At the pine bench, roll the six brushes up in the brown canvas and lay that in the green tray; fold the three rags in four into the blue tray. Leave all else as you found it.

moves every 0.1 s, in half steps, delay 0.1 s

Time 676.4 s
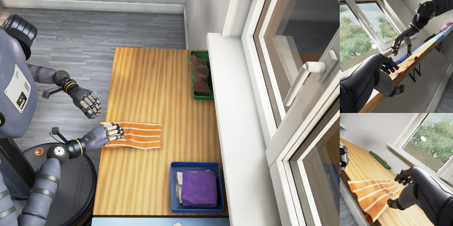C553 R455754408552576539561435546058t515511625i521584626m504584625r488585622l472587609e400732298 L428767442555565447453576545046t515483624i521423625m504423625r487423622l473421609e316746493

R470510479511482489500t500499500i500499500m500499500r500496500l500497500
R472512483509484491500t500503500i500495500m500496500
R470514485505486493500t499493501i500500501r500497500l500498500e460488484
R470520487i500499500m500497500e469492489
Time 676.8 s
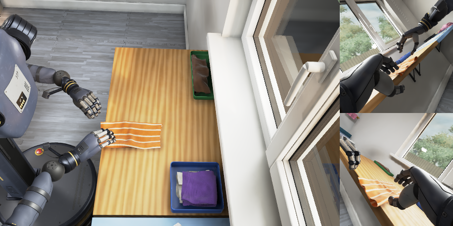C553 R448756404551569551549427548047t515518624i521579625m504581625r488580622l472582609e388729292 L428767442555565447453576545046t515483624i521423625m504423625r487423622l473421609e316746493

R471524491502498498500i501500500l500498500e471500495
R473524493t500499500i500499500m500499501
R475522493m500501500r500499500
R481516496m500499500
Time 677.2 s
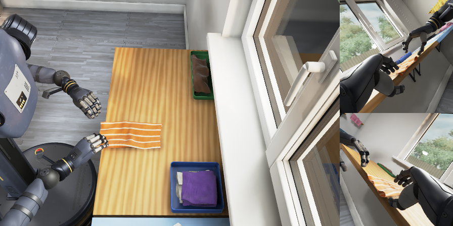C553 R441761402551567554546426549047t515516624i521578625m504578625r488579622l472580609e381728290 L428767442555565447453576545046t515483624i521423625m504423625r487423622l473421609e316746493

R490510497
R496504498
hold
hold
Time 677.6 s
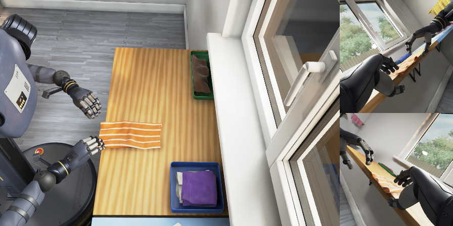C553 R438763401551567554546426549046t515516624i521577626m504577625r488578622l472580609e379728290 L428767442555565447453576545046t515483624i521423625m504423625r487423622l473421609e316746493

R502502502 L506500495r500499500l500499500
R504504504t500499500i500501500m500501500r500501500l500501500 L513500491500502498500t500502500i500499500m500499500r500498500
R507508507502500500500 L524502481l500499500
R509512509t500498500i500502500m500502500r500502500l500502500 L533504474t500502500i500498500m500498500r500498500l500498500
R511514511502500498500 L539504470500502500500
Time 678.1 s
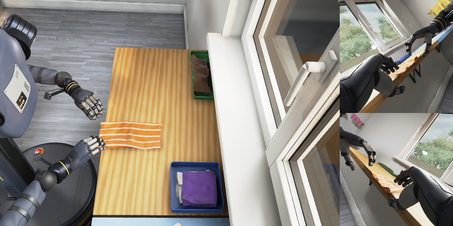C553 R439764402551567554546425548047t515516624i521578626m504578625r488579622l472581609e379729291 L431767440555564446454577545048t515485624i521422625m503422625r487421622l473420610e319749493

R513514511 L539502468
R513514511 L535502470
R511512509t500501500r500498500l500498500 L529504475502502502500t500498500m501501500r500502500l500502500
R507508505496500502500t500506500i500497500m500499500 L520504482505502506500t500494500i500503500m501502500
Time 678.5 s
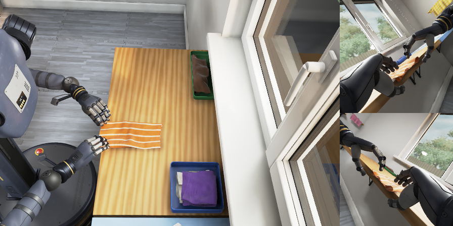C553 R442768404552566555545425548050t515514624i521579626m504579625r488580622l472582609e380733293 L440768433555564446455577545050t515485624i521421625m503421625r487420622l473418610e328756492

R504508504495500507500t500504500m500497500r500497500l500498500 L511504491507500507500t500496500m500504500r500503500
R502506504493500509500t500500501i500499500m500499500r500496500l500497500 L506504495509500509500t500497500i500502500m500501500r500504500l500504500e512508497
R502504504491500509500t500504500i500497500m500498500r500495500l500494500 L504504498509500509500t501492499i500505500m500503500r500506500l500506500e512508503
R502504504491500509500t500503500i500496500m500497500l500498500 L504504498509500509500t500499500i500501500m500501500e510506501
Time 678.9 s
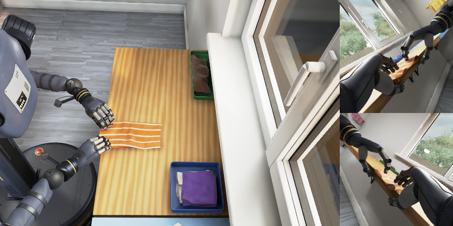C553 R443769405549570553548428550044t515518624i521577626m504577625r488577622l472579609e382734294 L443769430550570449451572550043t515481624i521424625m504424625r487423622l473421610e333759491

R502504502491498507500t500505500i500494500m500496501r500496500l500496500 L502504498509500507500t500495499i500503499m500503499r500504500l500504500
R500504502492498505500t500503500m500496500l500497500 L502502498507500505500t499499500i500503500m500503500e505504493
R500502502496500504500t500504500i500495500m500495500r500496500l500496500 L500500498502500504500t500498500i500502500m500501500r500503500l500503500
R500498502t500501500i500499500m500497500r500496500l500496500 Lt500493499i500504500m500502500l500503500
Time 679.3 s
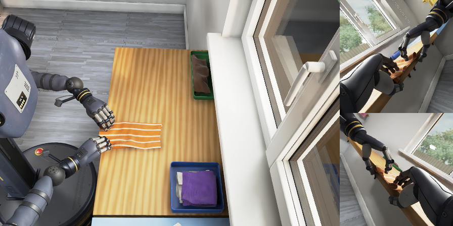C553 R443771406545575548551434555036t515522625i521571626m504574626r488572622l472574609e387732294 L443770430546575453447566554035t515476624i521427625m504426625r487429622l473427610e335760490

R498498502502500498500t500505499i500496499m500499500r500495500l500495500 L498498500498500498500t500497500i500504500m500505500r500504500l500504500
R496498502t500503500i500496500m500497500l501497500 L498498498498500496500t500498500
R494498503504500498500i500498500m500499500r500496500l501496500 L496498498498500496500t500499501i500504500m500505500r500505500l500505500
R496498502504500496500t500507498i500496499m500497499l500497500 L496498498496500496500i500504500m500505500
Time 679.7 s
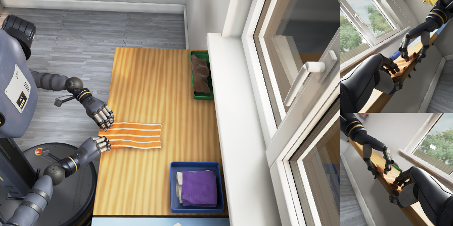C553 R443770406545575548551434555028t515526624i521568625m504571625r488567622l472569609e387733294 L443770429547575453448567553027t515473624i521431625m504431625r487433622l473431610e335760491

R496498502504500496500t500505500i500494500m500495500r500495500l500495500 L496498500496500496500t500497500i500504500m500505500r500505500l500505500
R496496502504500496500i500495500 L496498500496500496500t500496500i500504500m500505500
R498496502504500498500m500493500r500495500l500495500 L498498498496500496500t500496500i500504500m500505500r500505500l500505500
R498498502504500498500t500503500i500495500 L498498498498500496500t500496500i500504500m500505500
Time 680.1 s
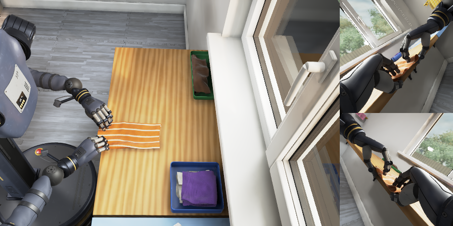C553 R442770407547572550549431553018t515531624i521563625m504566625r488562622l472564609e385734295 L442769429549572450450570551019t515470624i521436625m504437625r487438622l473436610e334759493

R498498502504500496500t500504500i500495500m500495500r500496500l500495500 L498496498498500496500t500496500i500504500m500505500r500505500l500505500
R498496502504500498500t500504500i500495500m500495500 L498496498t500496500i500504500m500505500
R498494502t500504500i500494500m500495500r500494499l500494500 L498496498498500498500t500496500i500504500m500506500r500505500l500506500
Rt500504500i500494500m500495500r500494499l500494500 L500494498t499496500i500504500m500506499r500505500l500506500
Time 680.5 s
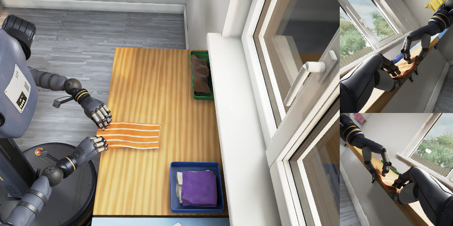C553 R442769407548570553548429551009t515535624i521558626m504559625r488558622l472559610e383735295 L442769429551570449451572550009t516465624i521441625m504442626r487443622l473441610e334758495

R500496502t500504500i500494500m500495500r500495500l500494500 Lt499496500i500505500m500506499r500505500l500506500
Rt500505500i500493499m500495500r500496500l501494500 Lt500495500i500505500m500506499r500505500l500506499
Rt500506500i500492498m500494500r500495500 Lt500494500i500506500m500506500r500506500
Rt500508499m500494499 Lt500492499i500507499m500507499
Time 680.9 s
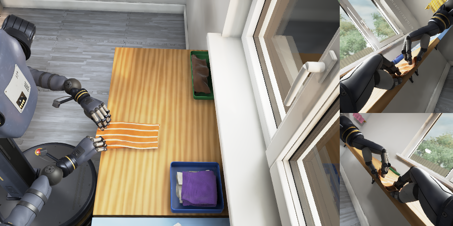C553 R442768408548570553548428551002t515536625i521553626m504554626r488551622l472552610e383735295 L442768428551569449452572549003t515463625i521445626m504447626r487449622l472448609e334758495

Rt500507499i500496499m500493499 Lt500496499i500509498m500502499l500501500
Rt500511497i499494498m500496498 Lt501487496i499508497m500505497
Rt501518493i499490496m500494496 Lt501480493i498511496m501507496
Rt502525490i498486494m500492495 Lt502473490i498513495m501509496
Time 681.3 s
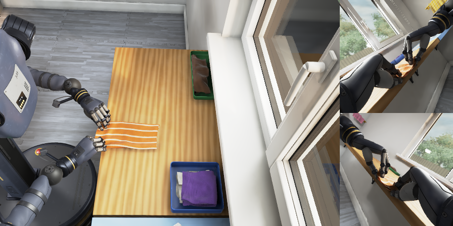C553 R442768408549570553548428551000t515537626i522551626m504552627r488547621l473549610e383735295 L442768428551569448452573549002t515464626i522448626m503447627r487452623l472451609e334758495

hold
Rm501492496
hold
L502502502
R502498498 L502498502
R504490498 L502492502
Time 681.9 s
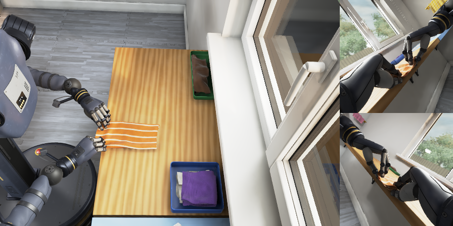C553 R442768408548570553548428551000t515538626i521552626m504553626r488547621l473549610e383735295 L442767428551569448452573549000t515463626i522448626m504448627r487452622l472451609e334758495

R508480499500502498500 L506482501500498502500
R512470499 L510470501502498504500
R522458498498500500500 L520460502502500504500
R532450498498500502500 L534454500502500504500t502477492i498511496e550524495
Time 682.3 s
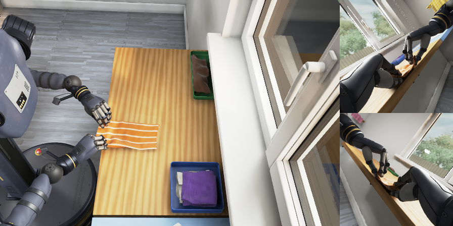C553 R444763407549570552548428551000t515538626i521551626m504553626r488547621l473549610e385734294 L443762429550570450450571549000t515463626i522448626m504448627r487453622l473451609e335760491

R544446499498500502500 L546448501502500504500t501483494i499508497m501506497e576528510
R552442500496500504500 L552442500502500504500t501483495e589528504
R554440500496500504500 L554440498502500504500t501484495i499507497e601524505
R554440498496502504500 L554438498502498504500t501482494i499508497e607518502
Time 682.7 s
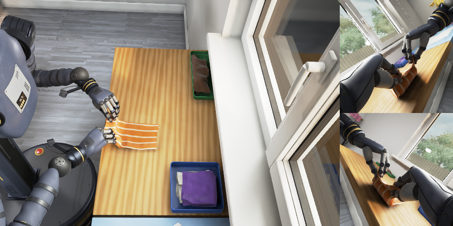C553 R454750407548572551549430552000t515538626i521551626m504552626r488547621l473549610e396726293 L454751429548573451448569551001t515464626i522449626m504448627r487453622l473451609e350765491

R552440498497502506500 L554440498505498506500t501484495i499507497m500506497e613512500
R554440496497500506500 L554440496505500506500e618500509
R554440494495500507500 L556440496505500506500e617490505
R554440494495500507500 L556442494505500506500t501482494i499508497e614486490
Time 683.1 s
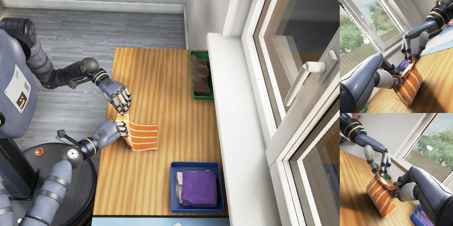C553 R466737407545575548553434554000t515538626i521551626m504552626r488547621l473549610e408715293 L466738428545576453445565553001t515464626i522449626m504448627r487453622l473451609e375768492

R553440492495500507500 L553442492505500506500t501480494i499509497m500507497e612476492
R553440492495502507500 L551440492505500508500t501478492i499510496e612462512
R551440492495502507500 L551440492505500508500t502476492i498511496m501508496e606454509
R551442490495500507500 L553444490505498506500t502475491i498513495e596456491
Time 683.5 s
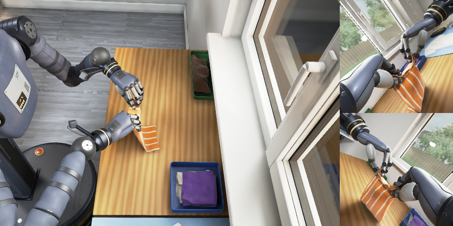C553 R478724405541579545556439556000t515538626i521551626m504552626r488547621l473549610e416701294 L478725426541580457442560555000t516463626i522447626m503449627r487453622l473451609e400762492

R548446483496500504500 L550448482505498506500t502474491e585454489
R545450473497502506500 L545452473503500506500m500508496e580446499
R542456463497502506500 L542456463501500506500t501475490e570444500
R540462459499500506500 L540462457501498506500e564444497
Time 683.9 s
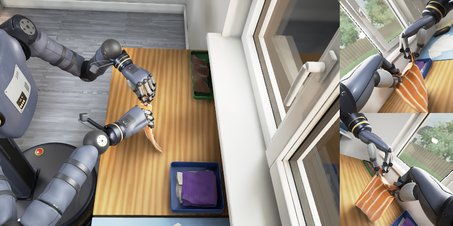C553 R488713400538583542559444558000t515538626i521551626m504552626r488547621l473549610e420686295 L488714421538583459439555556000t516462626i522446627m504448627r487453622l473451609e420751491

R537466454499502506500 L537468454502498504500t501475490i498515494e557446490
R535470448498502504500 L535472448502500504500e551446492
R528478443498502504500 L530480442500500504500e546444497
R523486439 L523490439e538448498
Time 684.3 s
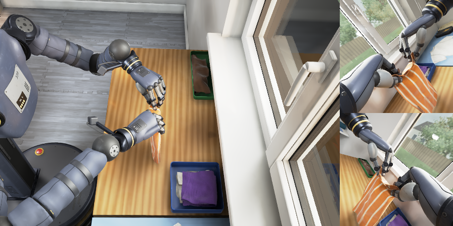C553 R496706390535584541562446558000t515538626i521551626m504552626r488547621l473549610e416675293 L497706411535585461436552556000t517461626i522447627m503449627r487453622l473451609e433738489

R517494436498500502500 L517496436500500502500e534450494
R515498432 L515500432e533450488
R515500432498500502500 L514502430502500502500e530450483
R515500432496500502500 L515504432e525460469
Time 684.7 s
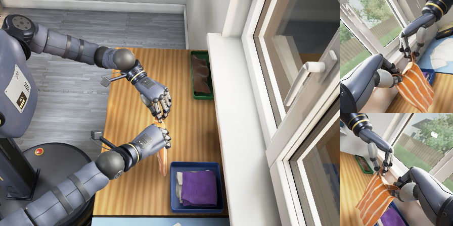C553 R500705375534585540563448558000t515538626i521551626m504552626r488547621l473549610e410675290 L501706397533586462435550557000t517460625i523446627m503451626r487453622l473451609e442727488

R513500438 L513504436e517476456
R512504442 L512506442
R512504448 L512508448500500500500
R513506452 L513510452
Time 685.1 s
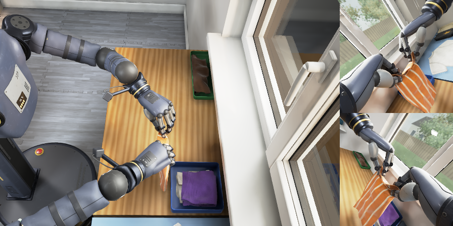C553 R503705362533586539563449558000t515538626i521552626m504552626r488547621l473549610e406680287 L504706383533587462434549557000t517460625i523446627m503451626r487453622l473451609e446720479

R511506457 L511510457
R510504463 L508510461
R507504473 L507508471
R506502481 L504506483
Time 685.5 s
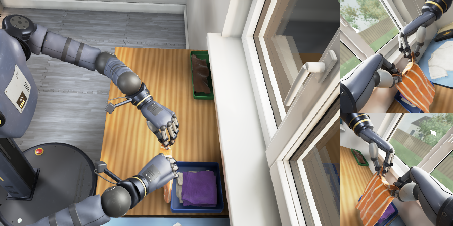C553 R506707353533586539563449558000t515538626i521551626m504552626r488547621l473549610e404683286 L506707374533587463434549557000t517460625i523446627m503451626r487453622l473451609e447718471

L501504494
hold
L498500500
Lt500480492i497514495
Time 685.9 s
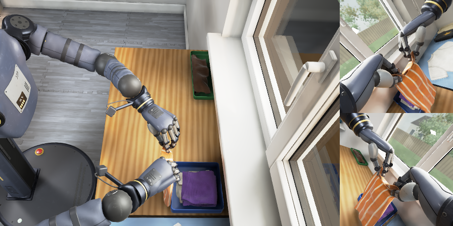C553 R506707351533586539563449558000t515538626i521551626m504552626r488547621l473549610e404683286 L507708372533587462434550557000t517460625i523446627m503451626r487453622l473451609e447718469

Lt499485495i498511496m501504498
hold
Lt500485495
hold
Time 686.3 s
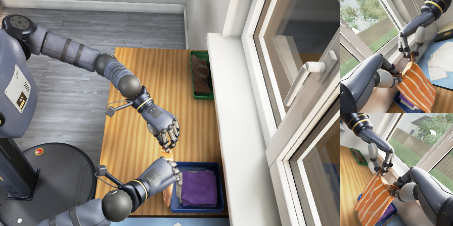C553 R506707351533586539563449558000t515538626i521551626m504552626r488547621l473549610e404683286 L507708372533587462434550557000t516461626i522447626m504451626r487453622l473451609e447718468

Lt500486496i498509497
hold
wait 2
R504500500 L504500502
R510500501500500502500 L510498503
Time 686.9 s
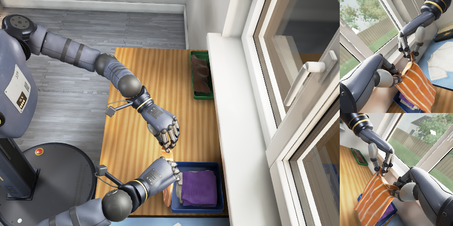C553 R506707351533586539563449558000t515538626i521551626m504552626r488547621l473549610e404683286 L507708372533587462434550557000t515461626i521447626m504451626r487453622l473451609e447718468

R520498502 L521496504t501485495
R528498503 L527496503t501483494i499511496
R533500504498498500500 L531496505t501481493i499512496m501505497
R537498504 L535496504500502500500t501480493i499513496m501506497e511472505
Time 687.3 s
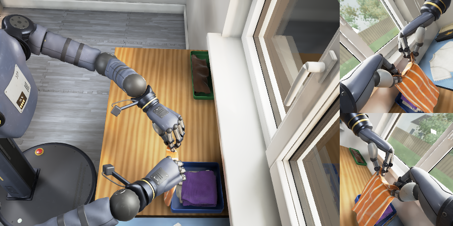C553 R511707352532586539564450558000t515538626i521551626m504552626r488547621l473549610e408683288 L512707373533587462434550557000t515461626i521447626m504451626r487453622l473451609e447717468

R539498504500500500500 L535496504t501478492i498514495e513464511
R537498504 L535494504t501476490i498515494m500507496e510468503
R535498504 L534496502t501479492i498514495m500506497e506478495
R532498502 L532498500t501485495i499511496m500505497e506476497
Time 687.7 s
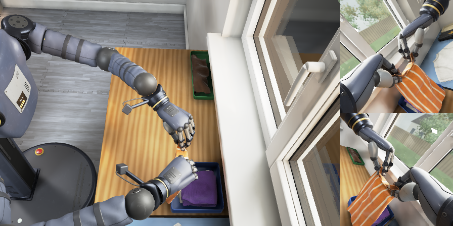C553 R520706353531586539564450559000t515538626i521551626m504552626r488547621l473549610e416684292 L519707373532587462435549557000t515460625i522446627m504450626r487453622l473451609e450710469

R532500500e526496519 L530500501t500487496i499510497m501504498e508468501
R532500500e526494521 L532500502e508466499
R532500500 L532500502e508466495
R532500500 L530500501m500504498e506466495
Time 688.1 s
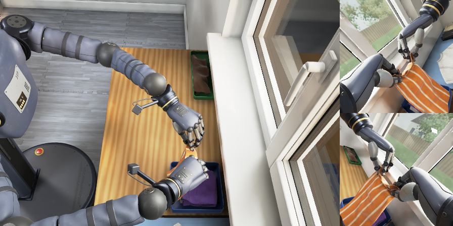C553 R527707353531586539563450559000t515538626i521551626m504552626r488547621l473549610e422683296 L527707374532587462435549557000t516461626i522447626m504451626r487453622l473451609e451704468

R530500501 L528500501t500485495e505470491
R526500501 L526500501t500486496e501478490
R518500500 L520498500e499482492
R510500499 L512498501e501486494
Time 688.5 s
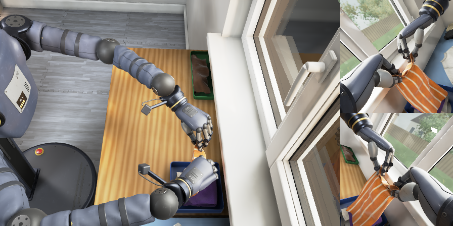C553 R533707353532586539564450559000t515538626i521551626m504552626r488547621l473549610e427683301 L533707374532587462435549557000t515461626i522447626m504451626r487453622l473451609e452697466

R504500500 Le500496498
hold
hold
hold
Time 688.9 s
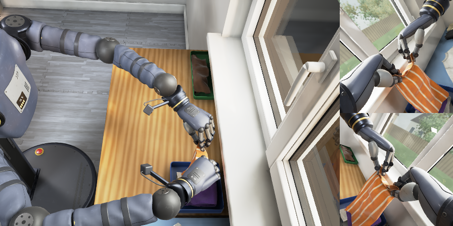C553 R534707353532586539564450559000t515538626i521551626m504552626r488547621l473549610e429684302 L534707374532587462435550557000t515461626i522447626m504451626r487453622l473451609e452696465

hold
hold
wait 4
R502502500 L502504502e500494504
R504508500 L504508502500500498500e502492504
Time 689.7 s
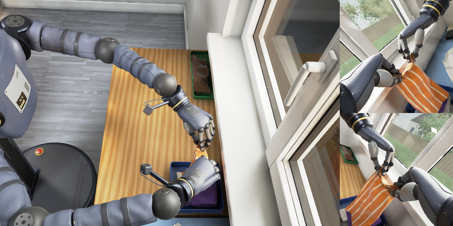C553 R534707353532586539564450559000t515538626i521551626m504552626r488547621l473549610e429684302 L534707374532587462435550557000t515461626i522447626m504451626r487453622l473451609e452696465

R508516501 L510516501e498494504
R512522501502500498500 L512524503498500498500e500494504
R514528500504500498500 L514528502498500496500e500498502
R516530500504500496500 L514528502498498496500e500500500
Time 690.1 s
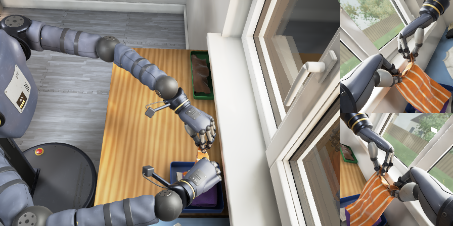C553 R536710353532586540563449559000t515538626i521551626m504552626r488547621l473549610e430686303 L536710374533586461435551557000t515461626i522447626m504451626r487453622l473451609e452694466

R514530500 L512532501498500496500e500502498
R512532499502500498500 L512532501498500496500e500504496
R510534501502500498500e507536509 L512534503e497502494
R508538499502500498500 L508536501498500498500e499510494
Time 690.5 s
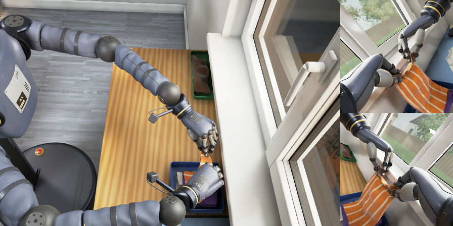C553 R539717353534584541562447558000t515538626i521551626m504552626r488547621l473549610e432691306 L539717374536584460437554556000t515461626i522447626m504451626r487453622l473451609e452695465

R508536499502500498500 L508534501e497518492
R508534499502500498500 L508536501498500498500e497520490
R506534501e503530512 L508534501498500498500
R506534499e504534514 L506532499
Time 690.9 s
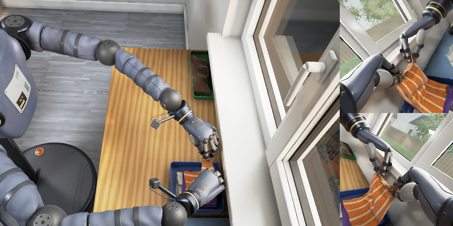C553 R541725353535583543561445557000t515538626i521551626m504552626r488547621l473549610e433697308 L541725374537583459437555555000t515461626i522447626m504451626r487453622l473451609e452698464

R506532499e506524513 L504532500
R504530500e503516510 L504530502
R504526502e503514510 L504526502
R504524502e503512510 L504524502
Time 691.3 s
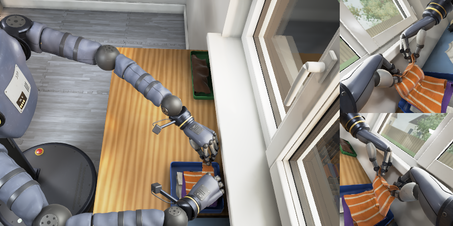C553 R543732353535583543561445557000t515538626i521551626m504552626r488547621l473549610e434703311 L542732374537583458438556555000t515461626i522447626m504451626r487453622l473451609e451702461

R502518500e501508506 L504518502
R502510500e500502504 L502512500
R500504500
R500500500500500498500
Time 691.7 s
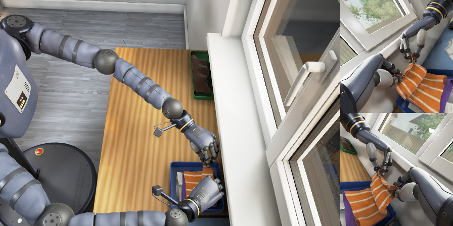C553 R543736353535583543561445557000t515538626i521551626m504552626r488547621l473549610e435705313 L543736374537583458437556555000t515461626i522447626m504451626r487453622l473451609e450704459

hold
hold
R496502500 L496502500
R494506499500500502500 L494506499
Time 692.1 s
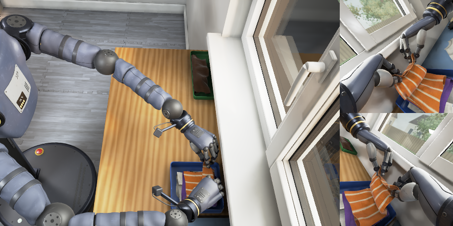C553 R543736353536583543561444557000t515538626i521551626m504552626r488547621l473549610e435705313 L543737374537583458437556555000t515461626i522447626m504451626r487453622l473451609e450704459

R490512499498500502500 L490510499
R484516500498500502500 L486516498502500502500
R482520498498500502500 L482520498502500504500
R482520498498502504500 L480520498502500504500
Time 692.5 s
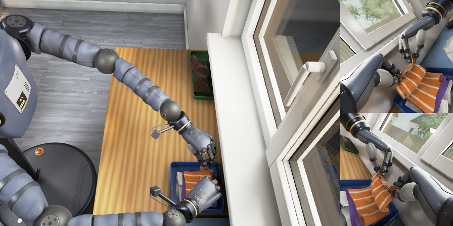C553 R541739353535584542561445557000t515538626i521551626m504552626r488547621l473549610e433706311 L541739374537583459437555555000t515461626i522447626m504451626r487453622l473451609e450705461

R482522498496502504500 L482522498502500504500
R482522498496500504500 L482522498502498504500
R482524498496502504500 L482524498504498504500
R484524498496502504500 L484524498505498506500
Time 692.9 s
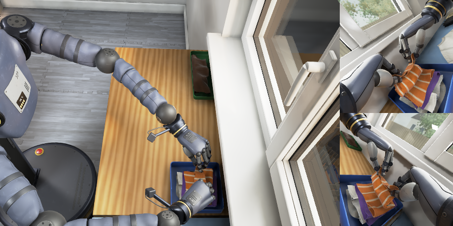C553 R537744352533585540563449558000t515538626i521551626m504552626r488547621l473549610e430707307 L537744373535585461435552556000t515461626i522447626m504451626r487453622l473451609e450707463

R486524500496502504500 L484524498505498506500
R488524499494502505500 L486524498505498506500
R490524499495504507500 L490524499505496508500
R492522499497504508500 L490524497503496508500
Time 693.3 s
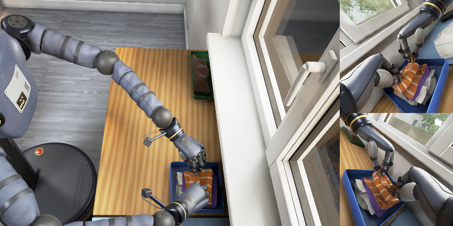C553 R534750352531588537566453558000t515538626i521551626m504552626r488547621l473549610e428708305 L533749373532588464432548556000t515461626i522447626m504451626r487453622l473451609e449710463

R494520501497504506500 L490522497503496506500
R494518501495504507500e502490498 L492520499505496506500
R496514500e502488498 L494514499503498506500
R498508500498502502500e502494500 L496510500
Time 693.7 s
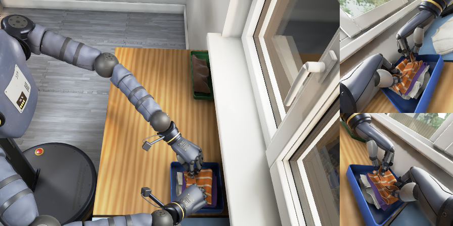C553 R532754352527590533571458557000t515538626i521551626m504552626r488547621l473549610e428707305 L531755372529590468428543555000t515461626i522447626m504451626r487453622l473451609e448712462

L498504500
hold
hold
hold
hold
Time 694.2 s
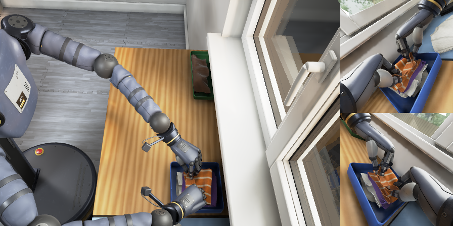C553 R532756352526591532571459557000t515538626i521551626m504552626r488547621l473549610e428706305 L531756372527591468428541555000t515461626i522447626m504451626r487453622l473451609e448712461

R500494500 L502494502500498498500
R500488500502500496500 L502486502
R500478498503500494500 L502476502497500494500
R502468498505500491500 L504466502495500490500
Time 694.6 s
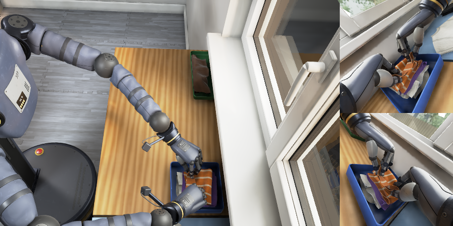C553 R532754352528590533571457557000t515538626i521551626m504552626r488547621l473549610e428706304 L531754372529590468428543554000t515461626i522447626m504451626r487453622l473451609e448712462

R504462500507500489500 L506462503495498490500e506488515
R506460499507502489500 L508460503495498489500e508480515
R508458499507502489500 L510458501493498489500e505488511
R510458499507502487500 L512458503493498489500e503490512
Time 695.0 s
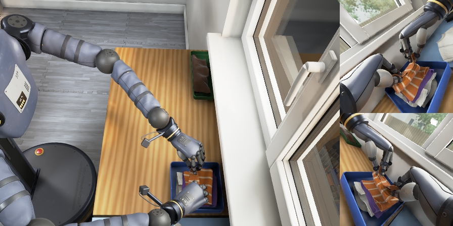C553 R533745352535586537568449554000t515538626i521551626m504552626r488547621l473549610e426706303 L533745373537586465431551552000t515461626i522447626m504451626r487453622l473451609e449709465

R512460501507502487500 L512460503495496489500e505488508
R512460501507502489500 L512460503495496489500
R512462501507502489500 L512462503493498489500
R512464501507504489500 L512466503493498491500
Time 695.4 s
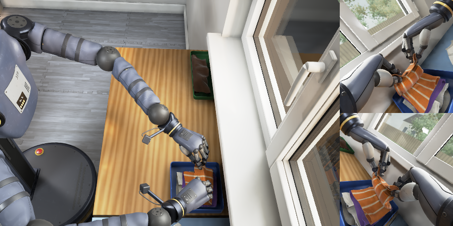C553 R536736352543581541563441550000t515538626i521551626m504552626r488547621l473549610e425707302 L536736373545581461435559548000t515461626i522447626m504451626r487453622l473451609e450708467

R514470502507504491500 L514470502493498491500e500500498
R514474502507502491500 L514474500493498491500e500494498
R510482501505500493500 L510482501495498492500e502494498
R504490502504500496500 L504488502
